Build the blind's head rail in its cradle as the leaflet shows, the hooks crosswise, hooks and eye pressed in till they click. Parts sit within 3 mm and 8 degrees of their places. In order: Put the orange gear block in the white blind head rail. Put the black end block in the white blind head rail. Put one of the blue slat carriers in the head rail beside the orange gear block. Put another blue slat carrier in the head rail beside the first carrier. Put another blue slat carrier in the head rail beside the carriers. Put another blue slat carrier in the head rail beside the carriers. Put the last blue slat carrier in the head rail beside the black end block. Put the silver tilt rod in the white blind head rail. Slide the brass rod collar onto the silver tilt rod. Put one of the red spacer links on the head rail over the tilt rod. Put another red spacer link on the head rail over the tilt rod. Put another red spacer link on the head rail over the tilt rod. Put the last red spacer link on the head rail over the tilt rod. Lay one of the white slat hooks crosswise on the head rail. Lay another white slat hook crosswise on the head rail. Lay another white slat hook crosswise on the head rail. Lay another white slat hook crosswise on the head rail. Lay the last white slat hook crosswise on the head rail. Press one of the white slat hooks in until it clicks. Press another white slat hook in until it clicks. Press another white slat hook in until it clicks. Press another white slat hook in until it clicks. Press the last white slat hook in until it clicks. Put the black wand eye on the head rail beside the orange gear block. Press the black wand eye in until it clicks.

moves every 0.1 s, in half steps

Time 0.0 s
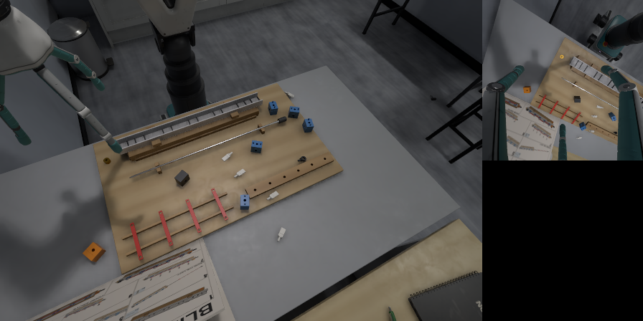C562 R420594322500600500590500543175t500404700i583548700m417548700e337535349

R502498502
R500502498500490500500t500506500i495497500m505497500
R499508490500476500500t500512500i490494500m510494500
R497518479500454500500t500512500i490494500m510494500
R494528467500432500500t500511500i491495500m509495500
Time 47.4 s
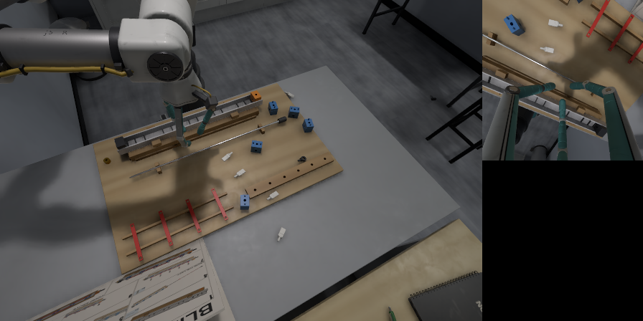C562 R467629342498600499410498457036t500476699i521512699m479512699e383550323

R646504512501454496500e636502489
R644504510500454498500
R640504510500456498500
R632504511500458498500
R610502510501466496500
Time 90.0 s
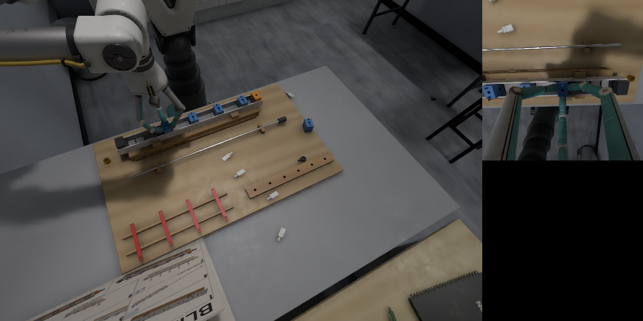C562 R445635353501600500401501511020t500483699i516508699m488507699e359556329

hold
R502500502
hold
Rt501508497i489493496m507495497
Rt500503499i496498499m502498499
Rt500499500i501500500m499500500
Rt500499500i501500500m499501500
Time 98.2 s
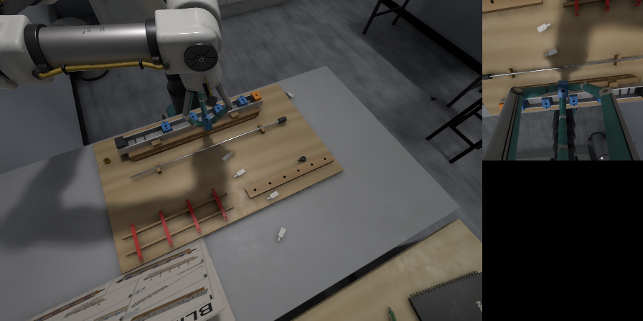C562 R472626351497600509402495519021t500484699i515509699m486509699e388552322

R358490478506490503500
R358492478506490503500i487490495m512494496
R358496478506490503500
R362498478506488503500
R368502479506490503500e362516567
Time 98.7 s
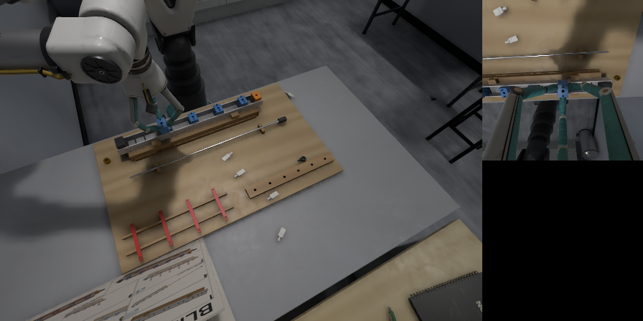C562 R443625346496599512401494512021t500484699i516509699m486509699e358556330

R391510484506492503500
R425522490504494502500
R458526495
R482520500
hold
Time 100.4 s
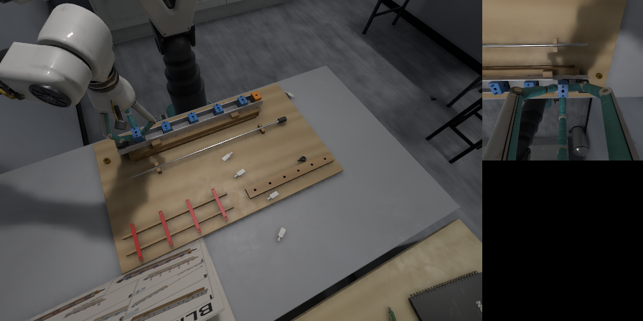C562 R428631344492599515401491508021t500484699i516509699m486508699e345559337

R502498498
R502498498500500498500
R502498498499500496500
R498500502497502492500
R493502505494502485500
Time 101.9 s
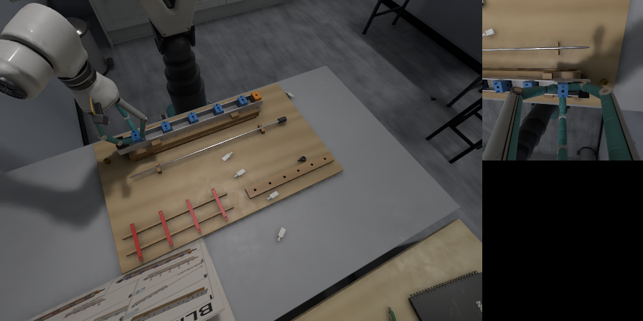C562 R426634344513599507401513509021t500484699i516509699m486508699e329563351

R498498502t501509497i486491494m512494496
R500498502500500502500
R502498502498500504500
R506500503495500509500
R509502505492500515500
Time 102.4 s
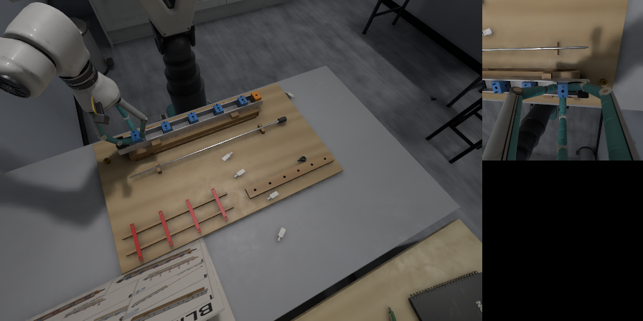C562 R426635344511599506401510509021t500483699i515509699m486509699e330563350

R511504507492500519500
R513504508489500521500
R511504507492500517500
hold
R504500502497500506500
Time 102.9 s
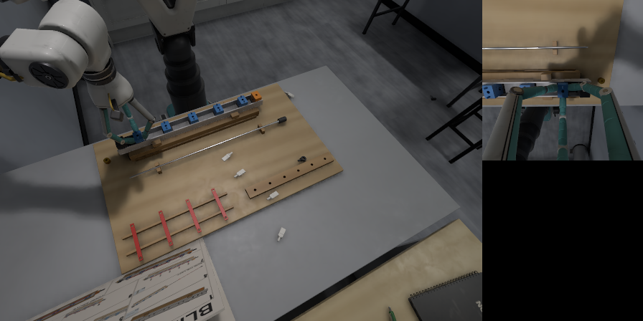C562 R427636344500600501400500509021t500483699i515509699m486509699e339561342

Rt501509498m511493496
hold
hold
hold
hold
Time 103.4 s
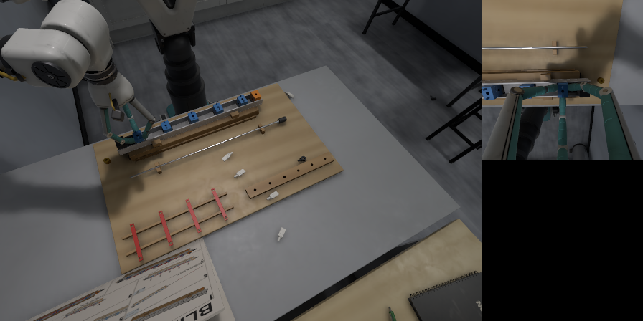C562 R427636344499600501400499509022t500483699i515509699m485509699e340561341

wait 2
Rt501508498i489492496m510494497
Rt500503499i495497499m504497499
Rt500499500i501500500m499500500
Rt500499500i501500500
Rt500498500i501501500m499501500
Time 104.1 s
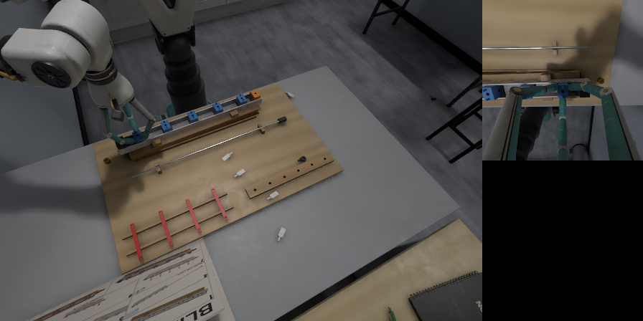C562 R427636344499600500400499509025t500482699i516510699m484510699e340561341

Rt500498500i502501500m498501500
Rt500496500i504502500m497502500
Ri503501500m497502500
Rt500497500i501500500
Rt500497500
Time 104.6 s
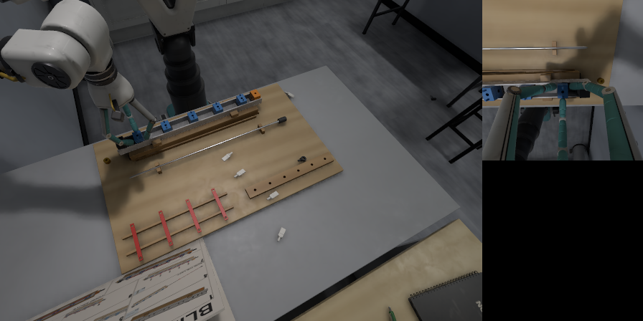C562 R427636344499600500400499509033t500478699i520511699m480512699e340561341

hold
hold
Rt500497501
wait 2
R502476502
R508456503
R527442507t500498500e520474486
R555444511t500501500i501500500
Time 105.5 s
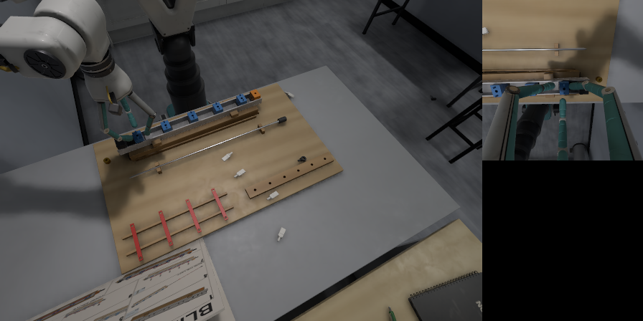C562 R429630345499600500400499509035t500475700i519511699m480512699e341559340

R589460517t500501500i501501500
R616478521m499500500
R634494523
R640506524498500500500i501500500e649486438
R642512524e650490448
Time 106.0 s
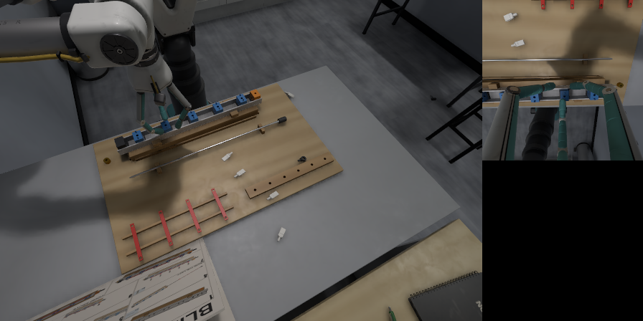C562 R452627348498600500400498509036t500476700i521512699m479512699e365555327

R642516526e648492460
R642518526
R642520524
R638524524
R630526523
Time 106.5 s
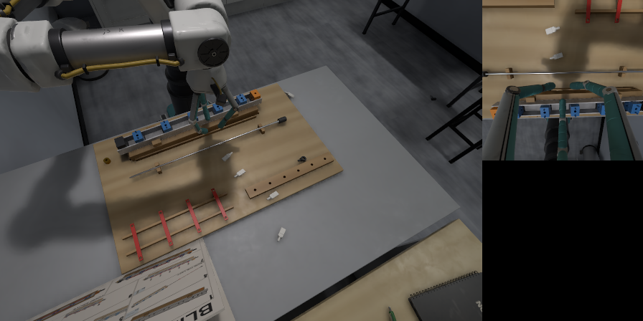C562 R480631351498600500400498509036t500476700i521512699m479512699e395554321

R608526520
R583522517
R549514510
R525506507
hold
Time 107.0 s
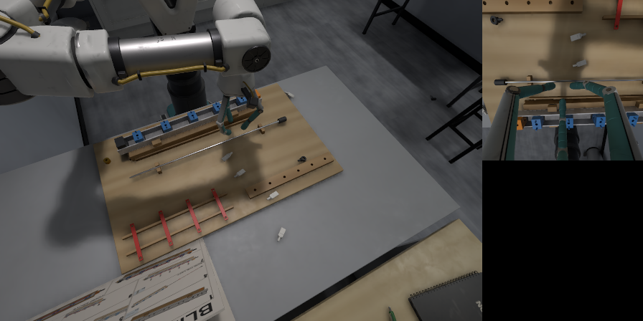C562 R493635353499600500400499509036t500476700i521512699m479512699e411557321

hold
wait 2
R505516495500498500500t500503500i498499500m502499500
R509534489t500505500i496498500m504498500
R512552487t500505500
R511554489498498500500i497498500m503498500
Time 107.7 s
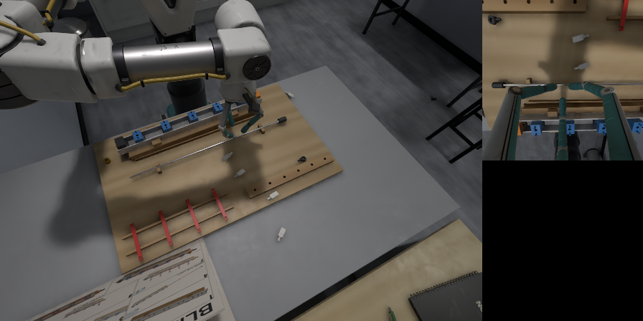C562 R494639352499600500400499508028t500480700i518510699m482510699e412559321

R504546497t500505499i495497499m505497499
R499536504t500501500i499500500m501499500e502514500
R499520506t500499500
Ri501501501
hold
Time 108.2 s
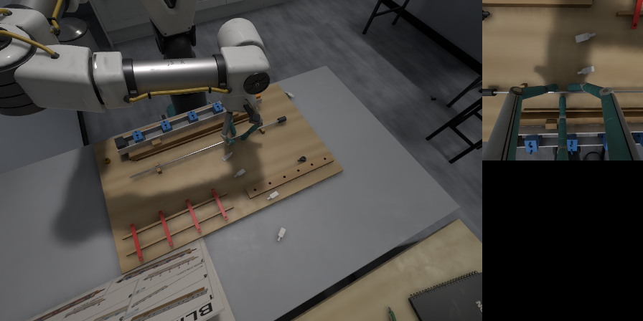C562 R494646352499600499400499507024t500482699i516509699m484509699e413562321

hold
hold
Rm505497500
hold
Rm505497500
Rm505497499
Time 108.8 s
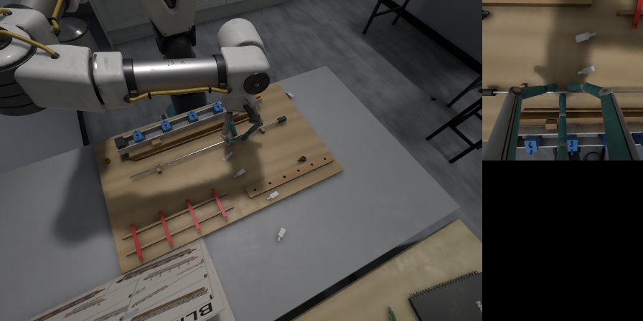C562 R494646352499600499400499507020t500481699i516509700m490506699e413562321

Rm506497499
Rm506497499
Rm505497499
hold
Rm505497499
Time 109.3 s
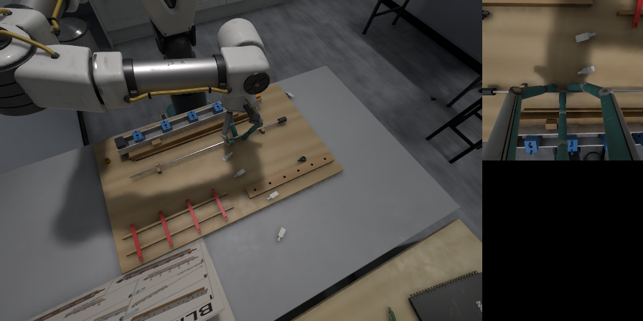C562 R494646352499600499400499507016t500481699i516509700m495503698e413562321

Rm506496499
Rm506496498
Rm507496497
hold
Rm506497497
R502496502
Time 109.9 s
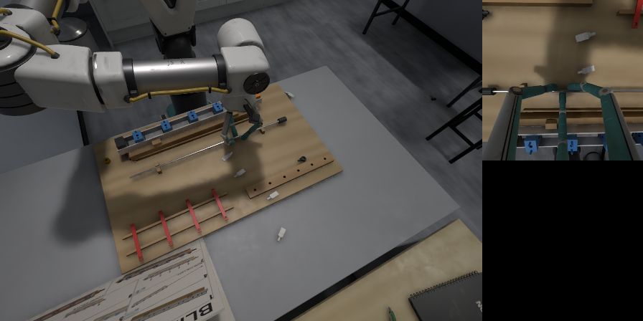C562 R494646352499600499400499507015t500481700i516509700m496502699e413562321

R502480502
R500462502
R500448502
R500448502
R502462502
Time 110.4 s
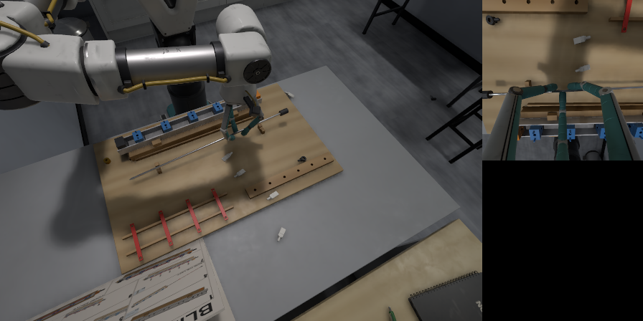C562 R494639352499600499400499507015t500481700i517509700m497502698e412559321

R502478502
hold
hold
hold
hold
B499506500
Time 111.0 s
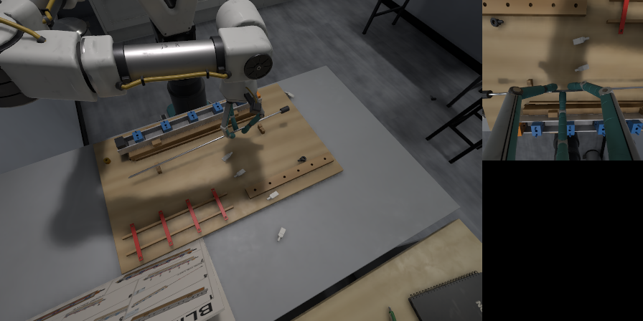C562 R494637352499600499400499507015t500481700i517509700m497502698e412558321

B498518500
B497532500
B495544500
B494554500
B493561500
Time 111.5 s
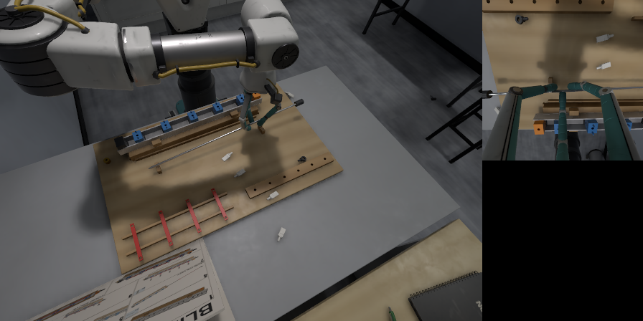C562 R509638360499600499400499507015t500481700i517509700m497502698e429557330

B492565500
B492566500
B492565500
B493562500
B494556500
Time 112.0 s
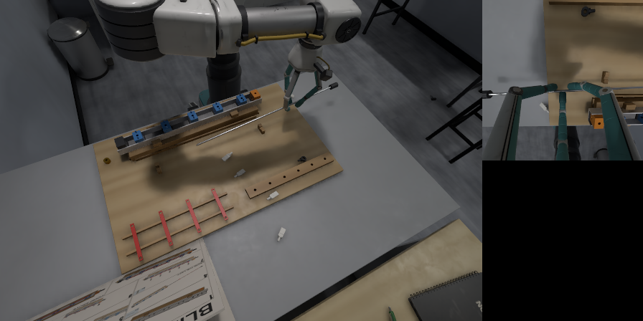C562 R538638379499600499400499507015t500481700i517509700m497502698e456557348

B495547500
B496537501
B497525501
B498512500
hold
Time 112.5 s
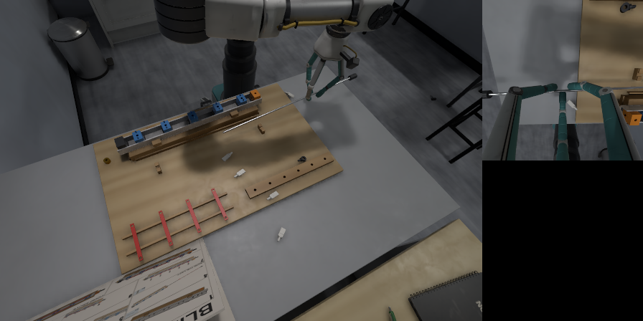C562 R554638388498600499400499507015t500481700i517509700m497502698e470558357

hold
hold
hold
hold
R503496504500500500500
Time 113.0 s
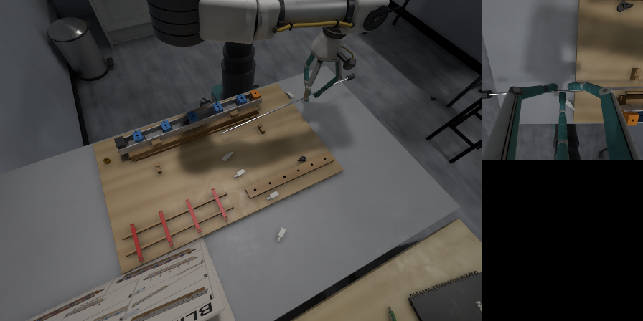C562 R552638387499600499400499507015t500481700i517509700m497502698e470558357

hold
hold
hold
R518498514
R541496527498500502500
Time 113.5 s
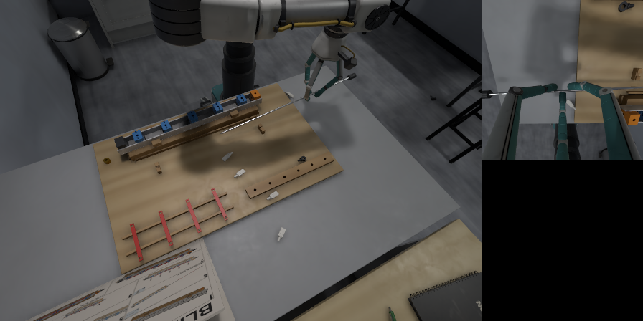C562 R552637388499600499400499507015t500481700i517509700m497502698e470558357

R571496547498500504500
R593494560
R608494570498500504500
R615494575498500504500
R619494578497500506500
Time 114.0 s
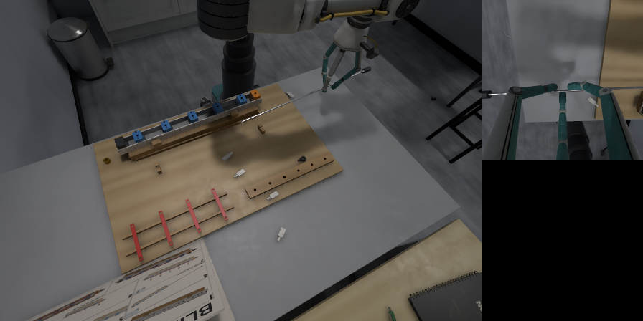C562 R569637398497600498400497507015t500481700i517509700m497502698e491557362

R617494579
R602498584498500504500
R579502589496500501500
R541510588496500501500
R508514582
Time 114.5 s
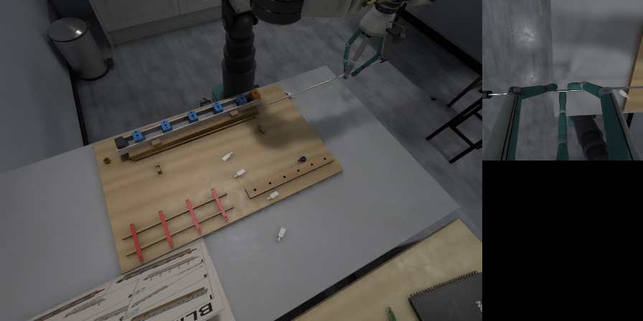C562 R588637414493600496400494507015t500481700i517509700m497502698e514558375

R481516568
R469516553
R473510535
R483506520502500500500
hold
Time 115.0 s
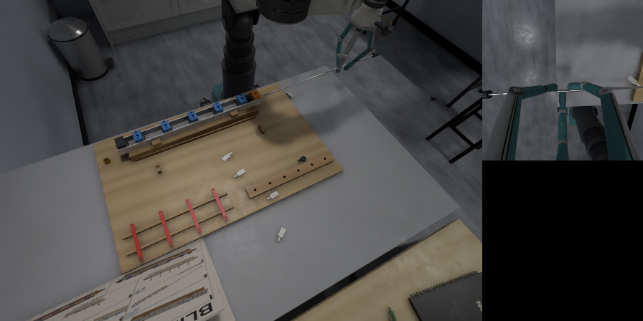C562 R584640423494600496400494507015t500481700i517509700m497502698e516559376

hold
hold
hold
R492498497500500502500
R483498492
R475498489
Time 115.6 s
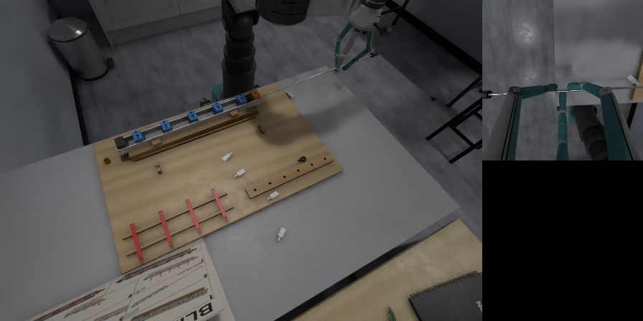C562 R583640423493600496401493507015t500481700i517509700m497502698e515559375

R473498487
R472498486
R473498489
hold
R488498497
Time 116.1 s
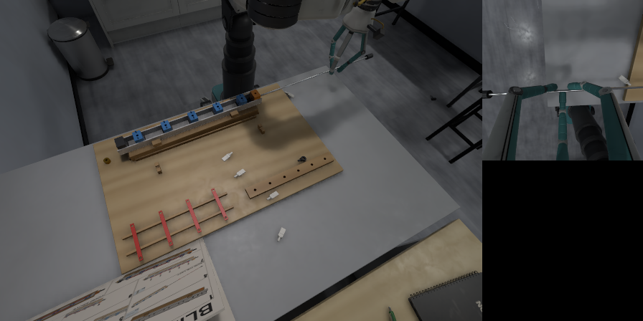C562 R578640421493600496401493507015t500481700i517509700m497502698e511559372

hold
hold
hold
hold
R488498497
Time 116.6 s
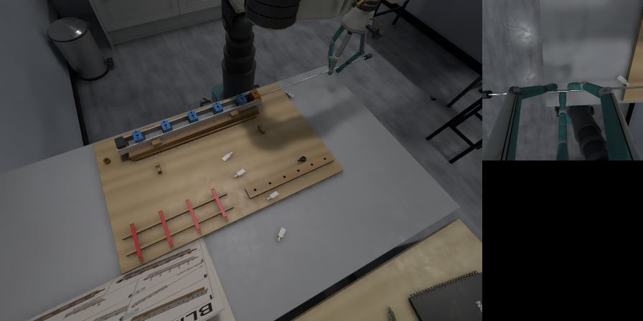C562 R577640420493600496401493507015t500481700i517509700m497502698e510559372

R475498489
R462498481
R456498478
R454498478
R452498478
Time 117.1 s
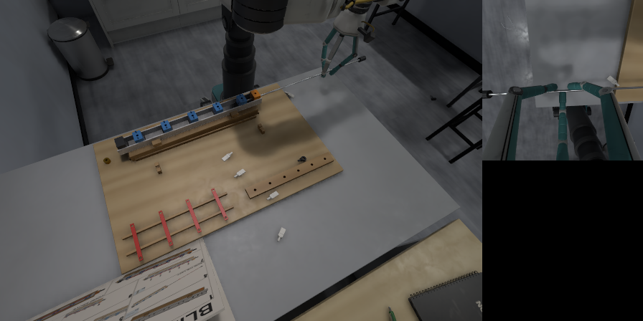C562 R570640416493600496401493507015t500481700i517509700m497502698e504558368

R449498475e451490476
R441498472e441490472
R435498470
R430498467
R428498465
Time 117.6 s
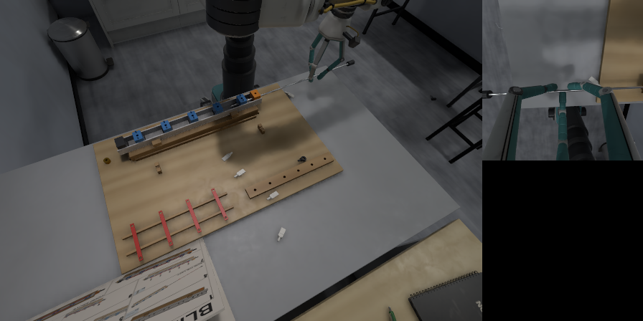C562 R557640410493600496400493507015t500481700i517509700m497502698e492557363

R426498464
R426498464
R426498464
R426498464
R426498464
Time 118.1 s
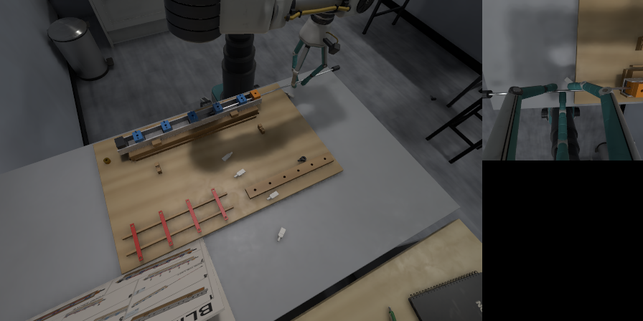C562 R543640403493600496400493507015t500481700i517509700m497502698e476557358

R426498464
R426498464
R426498464
R428498465
R432498467498500502500e411494501
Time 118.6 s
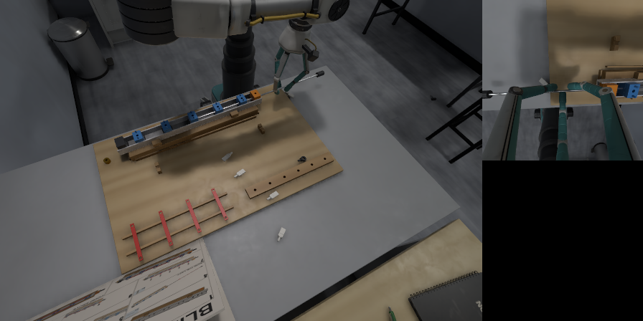C562 R528640396493600497400493507015t500481700i517509700m497502698e458557356

R439498472
R458498481
hold
hold
hold
hold
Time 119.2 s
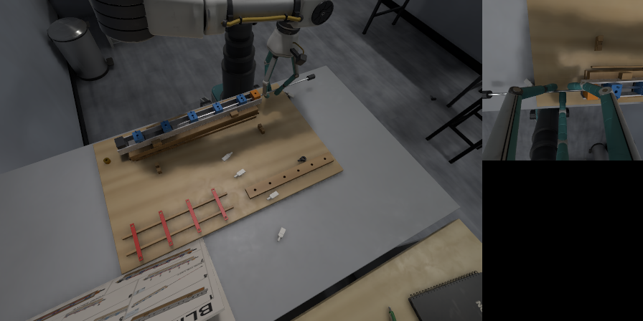C562 R521640392492600496401493507015t500481700i517509700m497502698e448556357

hold
hold
hold
R504496502
hold
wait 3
